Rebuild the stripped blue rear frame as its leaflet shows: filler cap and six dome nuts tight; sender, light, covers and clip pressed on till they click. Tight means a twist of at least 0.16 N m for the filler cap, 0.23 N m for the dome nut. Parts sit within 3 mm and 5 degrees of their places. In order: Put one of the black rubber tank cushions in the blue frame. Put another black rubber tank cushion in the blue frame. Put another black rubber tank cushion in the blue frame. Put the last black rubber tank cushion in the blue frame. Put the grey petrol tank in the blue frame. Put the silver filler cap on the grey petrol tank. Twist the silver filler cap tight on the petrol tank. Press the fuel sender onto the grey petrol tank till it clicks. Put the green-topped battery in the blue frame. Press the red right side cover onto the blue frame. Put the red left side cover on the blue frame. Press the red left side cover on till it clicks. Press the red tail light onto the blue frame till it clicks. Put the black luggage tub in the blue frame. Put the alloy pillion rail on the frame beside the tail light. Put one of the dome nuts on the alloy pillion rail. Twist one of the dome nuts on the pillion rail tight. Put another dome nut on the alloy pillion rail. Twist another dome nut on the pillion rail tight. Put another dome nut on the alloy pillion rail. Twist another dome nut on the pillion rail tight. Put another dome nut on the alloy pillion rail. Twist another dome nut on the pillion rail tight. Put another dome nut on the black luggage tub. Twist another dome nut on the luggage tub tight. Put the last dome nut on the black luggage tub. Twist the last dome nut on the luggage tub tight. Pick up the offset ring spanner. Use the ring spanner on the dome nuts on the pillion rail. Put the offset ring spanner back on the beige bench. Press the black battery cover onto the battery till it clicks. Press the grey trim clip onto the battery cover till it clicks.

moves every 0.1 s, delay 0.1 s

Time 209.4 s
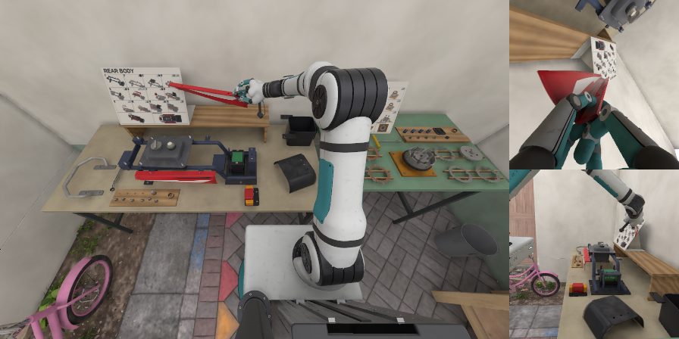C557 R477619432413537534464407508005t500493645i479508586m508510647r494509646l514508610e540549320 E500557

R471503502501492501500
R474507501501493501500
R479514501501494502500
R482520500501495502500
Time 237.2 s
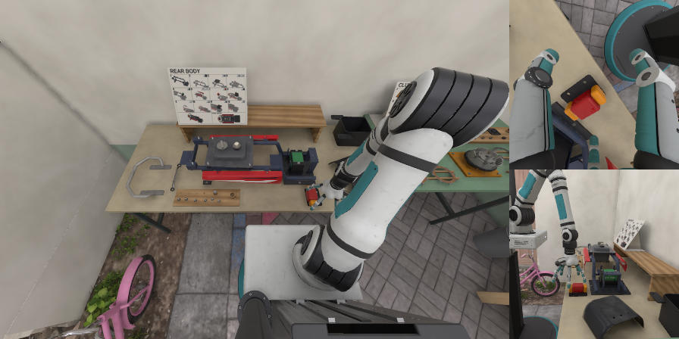C557 R589700337500600500400500499158t500410646i585472646m552572646r447573646l414472647e574543305 E500557

B500556500
B500550501
B500544500
B500537500
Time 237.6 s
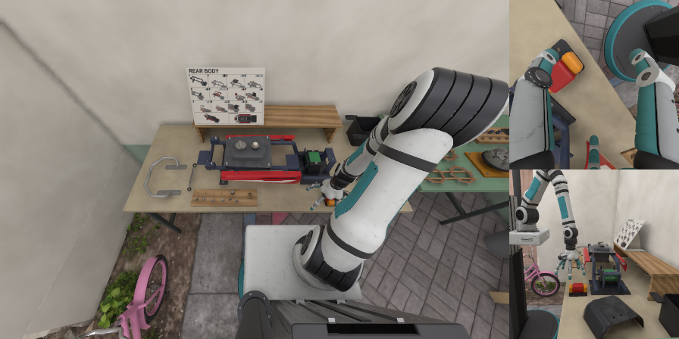C557 R589700337500600500400500499158t500410646i585472646m552572646r447573646l414472647e571543305 E500557

B500530500
B500522500
B500513500
hold
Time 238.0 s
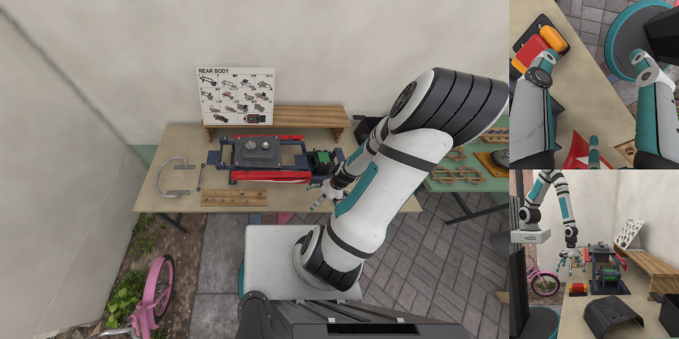C557 R589700337500600500400500499158t500410646i585472646m552572646r447573646l414472647e571543305 E500557

hold
hold
hold
R502499500t500501500i499500500m500499500r501500500
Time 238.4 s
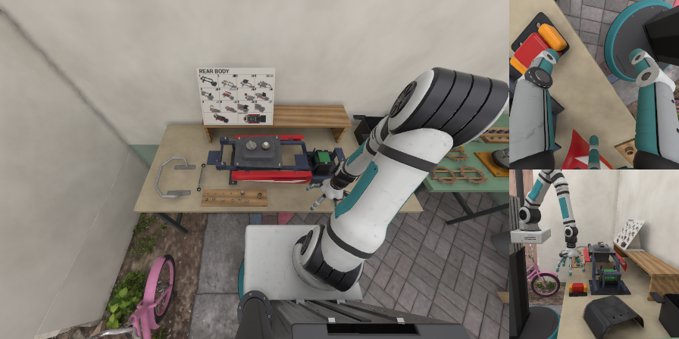C557 R588701337500600500400500499158t500410646i585472646m552572646r447573646l414472647e570543305 E500557

R514499505t500504500i496501500m498497500r503497500l504502500
R528500512t500507500i493502500m496494500r505494500l507503500
R542500518t500510500i491503500m494492500r505492500l509503500
R549501521t500510500i490503500m494492500r506492500l509503500
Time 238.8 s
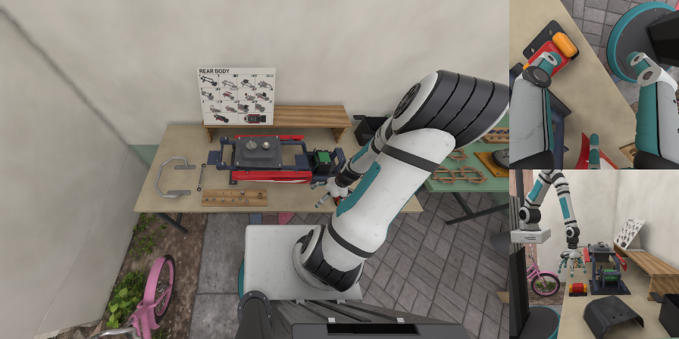C557 R599701342500600500400500499147t500418647i578475647m548566647r452566647l422475647e576545307 E500557

R547503519t500508500i490503500m494492500r506492500l510503500
R538506515t500506500i496501500m497497500r503496500l509503500
R525509510t500505500i496502500m497496500r502496500l504501500
R513510506t500499500i498501500m499499500r501499500
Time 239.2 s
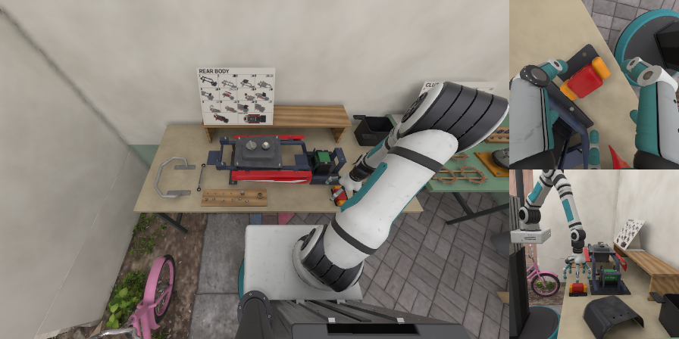C557 R615703349499600500400499499130t500428647i570477647m543559647r457559647l432478647e584552310 E500557

R505509502t500504502i485505501m491487501r509487501l513504501
R501507500t500498500i499500500m500499500r501499500l501500500
R500504499t500501499i501499499m501501499r500501499
Rt500501499i505498499m503504499r497504499
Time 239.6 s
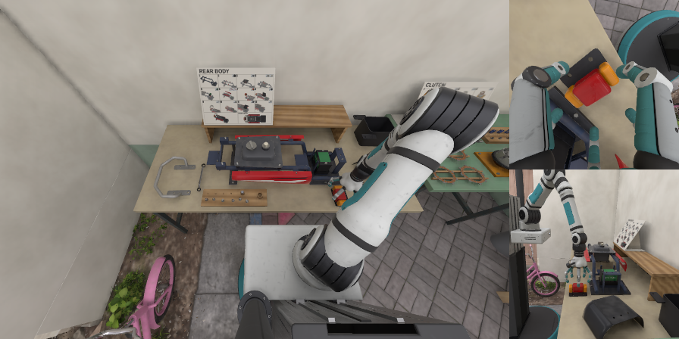C557 R617707349500600500400500499120t500428647i563480647m539554647r461554647l437479647e586554312 E500557

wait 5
R499499499
hold
hold
hold
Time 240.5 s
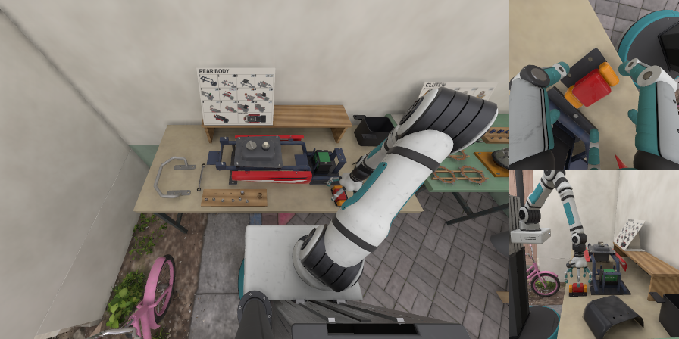C557 R617707349500600500400500499124t500430647i566478646m541556647r459556646l433478647e586555312 E500557

Rt500526500m489485500r511485500l501500500
Rt500527500
Rm490487500r509487500
Rm492489500r508489500
Rm493490500r507490500
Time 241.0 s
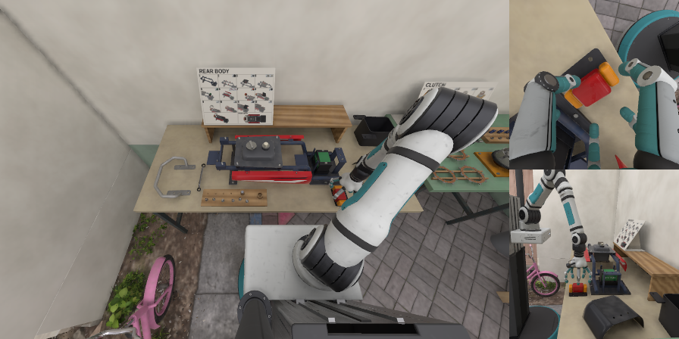C557 R617707349500600500400500499084t500455647i566478646m531543647r469543647l434478647e586555312 E500557

Rm493490500r507490500
Rm495493500r505493500
hold
hold
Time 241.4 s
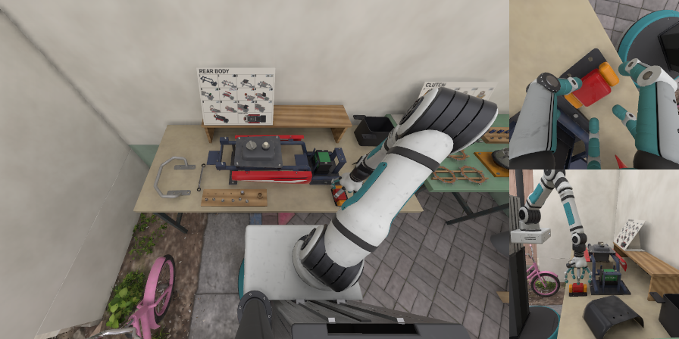C557 R617707349500600500400500499065t500457647i566478646m523532647r477532647l434478647e586555312 E500557

hold
R500504499
R500508499
R500513499
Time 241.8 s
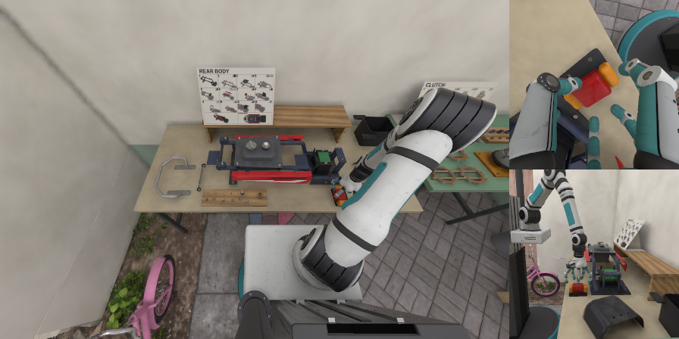C557 R617708349500600500400500499062t500457647i566478646m522530647r478530647l434478647e586555312 E500557

R500516499
R500517499500499500500
R500515499
R500511499
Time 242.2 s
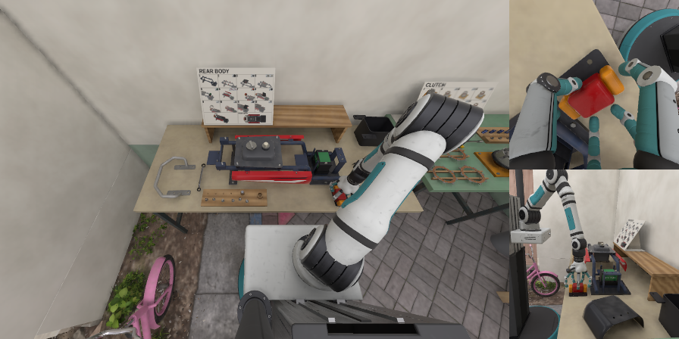C557 R617715349500600500400500498062t500457647i566478646m522530647r478530647l434478647e589560315 E500557

R499508499
hold
R499501499
hold
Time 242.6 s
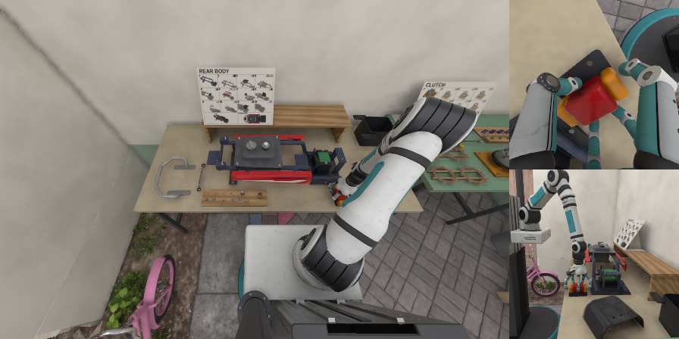C557 R617718349500600500400500498062t500457647i566478646m522530647r478530647l434478647e590563317 E500557

hold
Rt500502500i498501500m499498500r501498500l501501500
Rt500505500i495502500m497496500r503496500l504502500
Rt500505500i495502500m497496500r503496500
Rt500505500i495502500m497496500r503496500l504501500
Rt500501500i495502500m497496500r503496500l504501500
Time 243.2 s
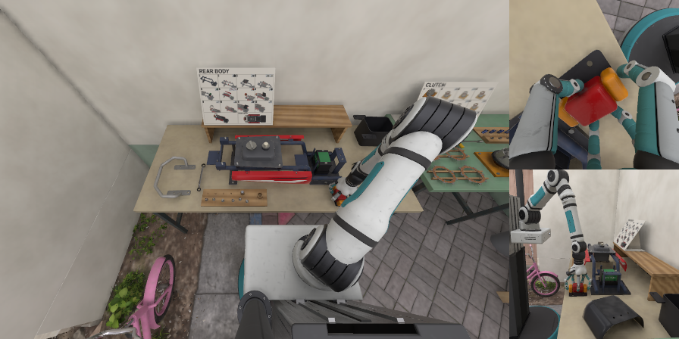C557 R617718349500600500400500498053t500461647i562480646m519526647r481526647l437480647e590563317 E500557

Rt500499500i499500501m497496500r503496500l500499500
Rt500507498i492502500m495494497r505494497l507502500
Rt500519493i474508497m487482489r513482489l525508498
Rt500529486i458514490m480471478r520472478l542514491
Rt500531484i454514487m479469475r521469475l546515488
hold
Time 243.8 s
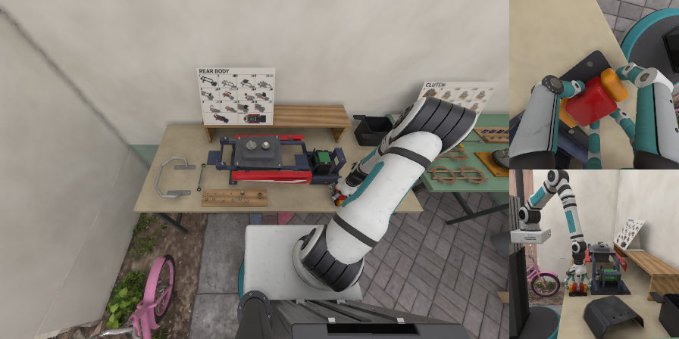C557 R617718349500600500400500498046t500463646i559482646m515523646r485523646l439481647e590563317 E500557

Rr519470477l545513488
Ri455512487m482469477
Rr518469477
hold
R499496499
R497484500
R493469501
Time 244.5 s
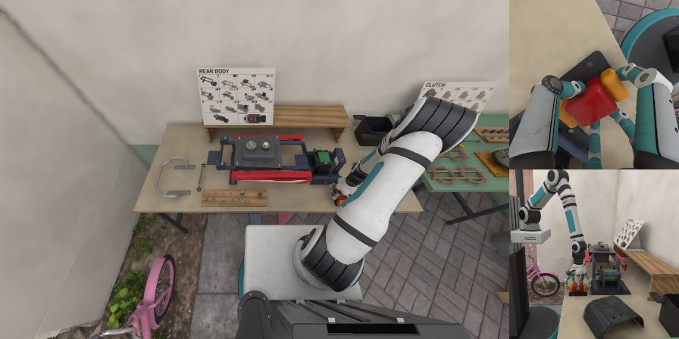C557 R616716349500600500400500498045t500464646i559482646m515523645r485523645l440481647e589561316 E500557

R487454503m483469477r517469478l546512488
R481446505
R476442507
R473442507
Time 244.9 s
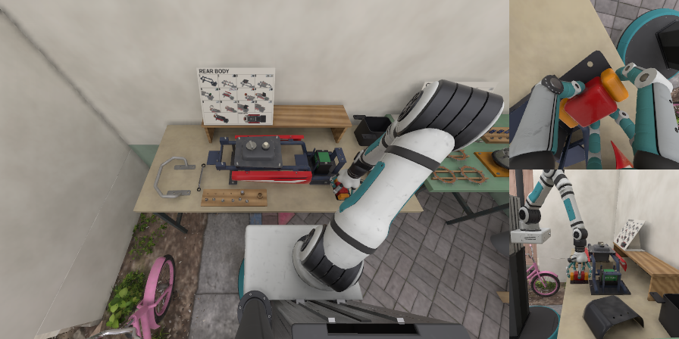C557 R611698351500600500400500498045t500464646i559482646m515523645r485523645l440481647e581550310 E500557

R471441507t500530485r516469478
R471441508m484469478
R470442508500501501500
R468445508
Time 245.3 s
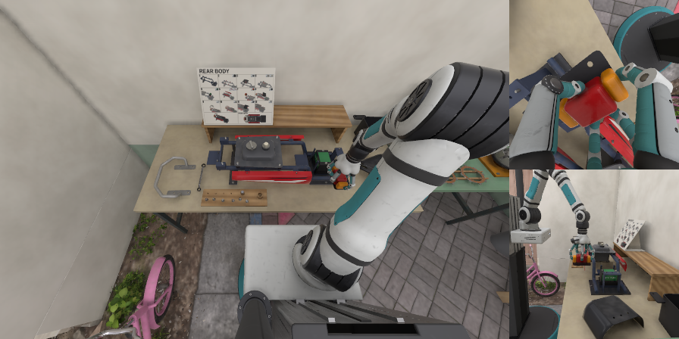C557 R599673355501600500400501499045t500463646i559482646m515523645r485523645l440481647e565537296 E500557

R463455510i455511486r515469479l546512487
R457466512
R449480515m485469478
R442490517
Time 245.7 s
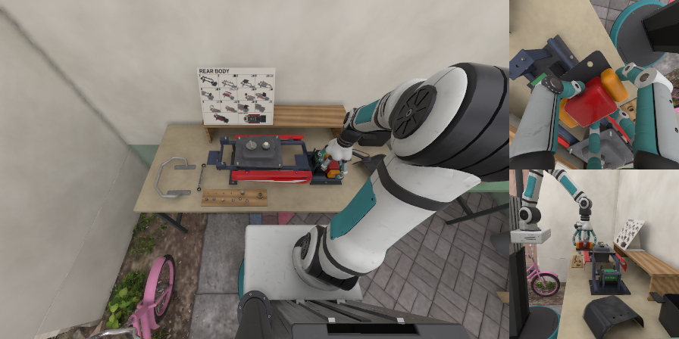C557 R582656360500600500400500499045t500463646i559482646m515523645r485522645l440481647e554531285 E500557

R438496518
R437498518m486469479r514469479
R437500517500501501500
R437500517
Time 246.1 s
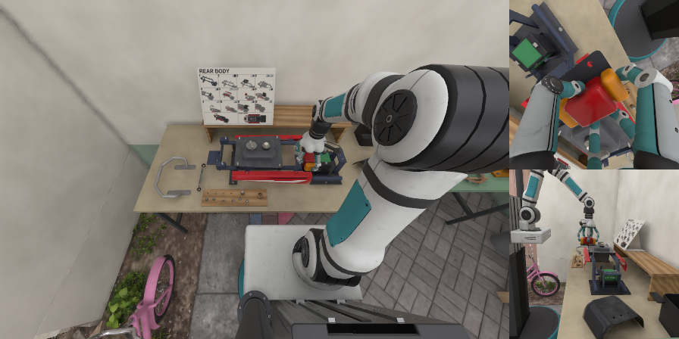C557 R552655368501600500400501500045t500463646i559482646m515523645r485522645l440481647e547531287 E500557

R437499518
R437499518m486469480r513469480
R437499518
R437499518
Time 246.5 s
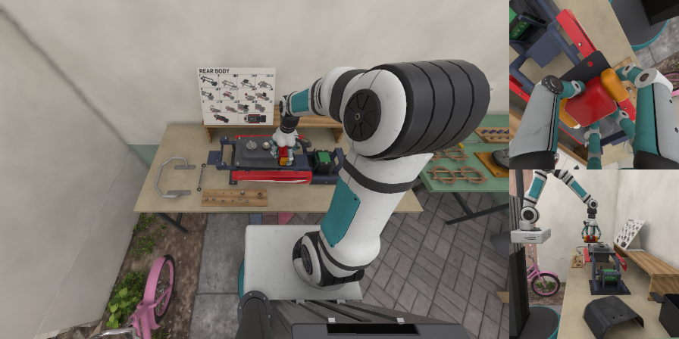C557 R529654375501600500400501500045t500463646i559482646m515523645r485522645l440481647e542533292 E500557

R437500517
R438500517i454511486m487469480r513470481
R438499517500501501500
R437499518
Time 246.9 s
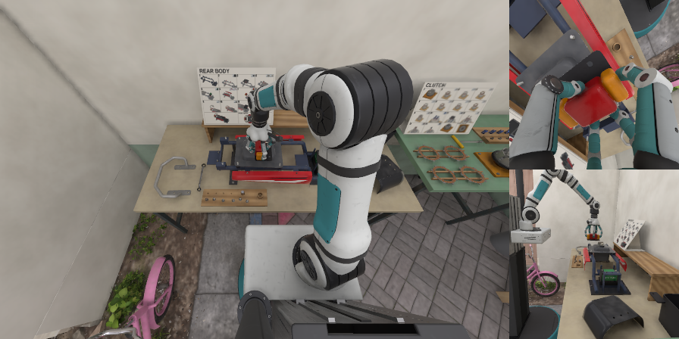C557 R502655383500600500400500500045t500463646i559482646m515523645r485522645l440481647e533537300 E500557

R437499518m488469481r512470481
R438499517
R438499517
R438499517
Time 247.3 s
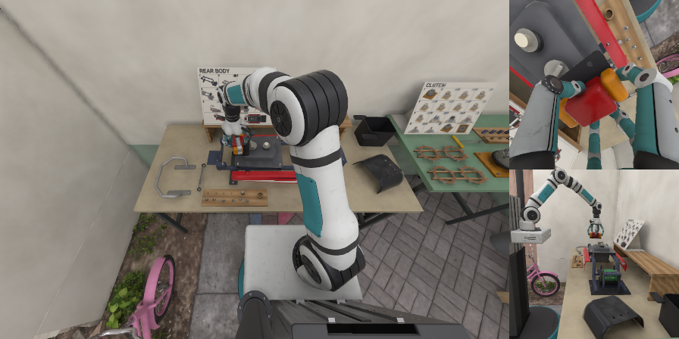C557 R475655391500600499400500501045t500463646i559482646m515522645r485522645l440481647e521546310 E500557

R438499517501501501500
R439500517m489469482r511470482
R445505515
R453513513
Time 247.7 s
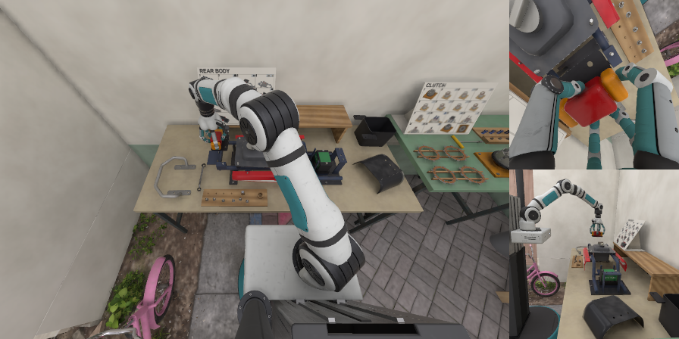C557 R449655399500600500400500502045t500463646i559482646m516523645r485522645l440481647e508560319 E500557

R466526509
R478539506
R491545503
R498544500
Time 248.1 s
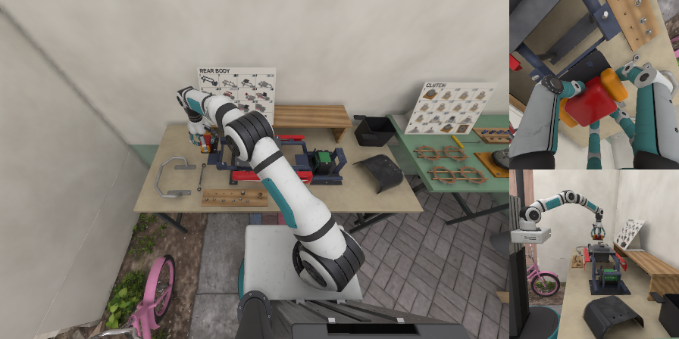C557 R435671403500600500400500502045t500463646i559482646m516523646r484522645l440481647e497580326 E500557

R501535499i454510485m490469482r510470482l547512486
R502526499
R502515499
R502509498
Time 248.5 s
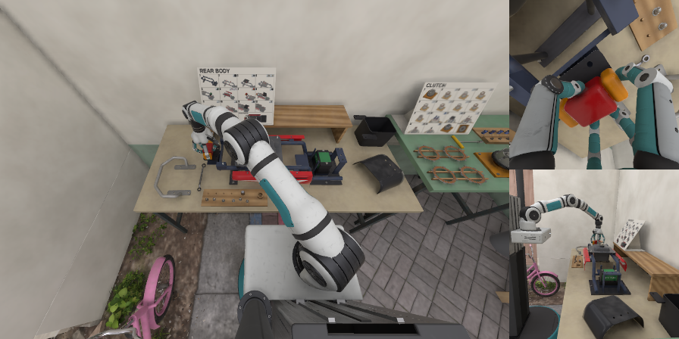C557 R435683403500600500400500502045t500463646i559481646m516522646r484522645l440481647e495584327 E500557

Ri454510486r509470483
R501500499
hold
Rm491470482
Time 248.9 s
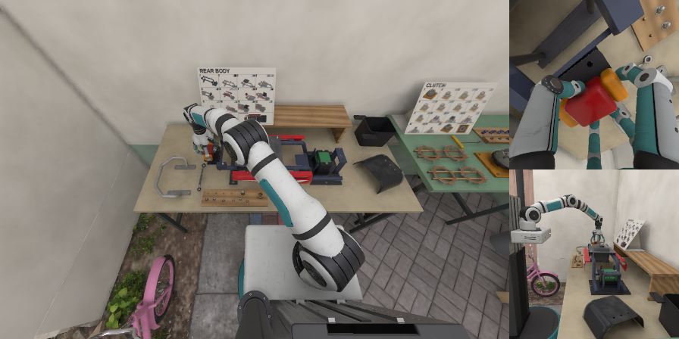C557 R435685403500600500400500502045t500463646i559481646m516522646r484522645l440481647e495585328 E500557

hold
hold
hold
Rm491470483r508470484
R502497499
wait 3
R501502496500499499500i454510485m492470484r507470484l547511486
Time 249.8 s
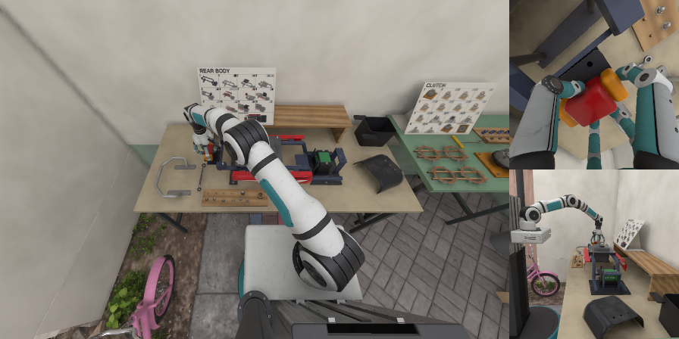C557 R435684403500600500400500502045t500463646i559481646m516522646r484522646l440481647e495585328 E500557

R502505493500498499500
R501504494
R501499497500499500500
hold
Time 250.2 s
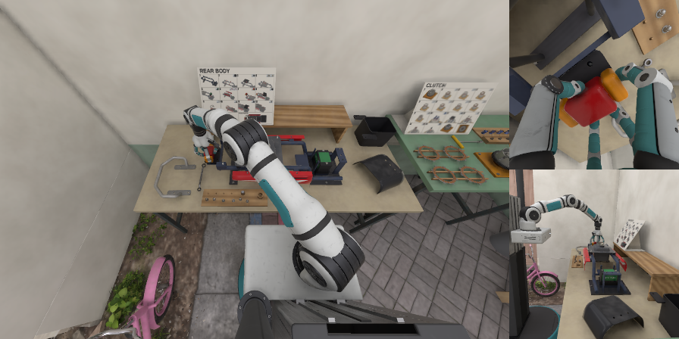C557 R435686401500600500400500500045t500463646i559481646m516522646r484522646l440481647e495585327 E500557

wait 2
R501499499m493470484
R501500499500500501500
R500502499
R501502499r506470484
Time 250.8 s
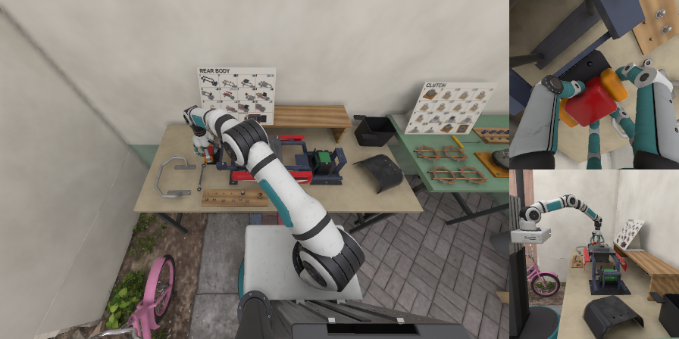C557 R435687401500600500400500500045t500463646i559481646m516522646r484522646l440481647e495585328 E500557

R501503499
R501504499
R501503499
Ri454509485m494470484r506471485l547510486
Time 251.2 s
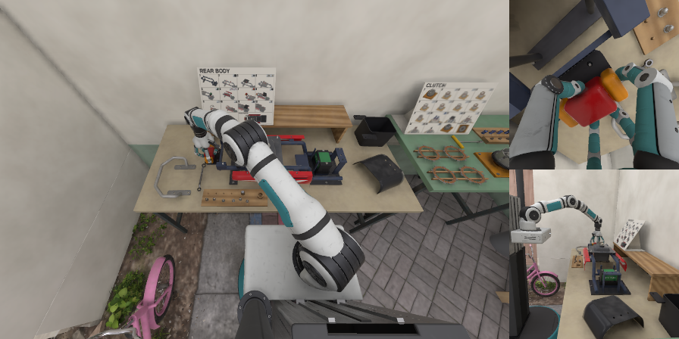C557 R435689401500600500400500500045t500463646i559481646m516522646r484522646l440481647e495586328 E500557

hold
hold
R501502498
R501505498m495471485r505471485
R501507499
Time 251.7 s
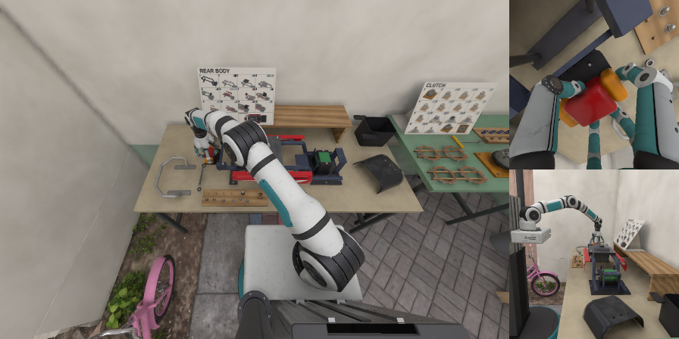C557 R435690401500600500400500500045t500463646i559481646m516522646r484522646l440481647e494587328 E500557

R502507499i455509486l546510487
R502509498
R502511498
Ri456514488m478470475r522470475l545514488
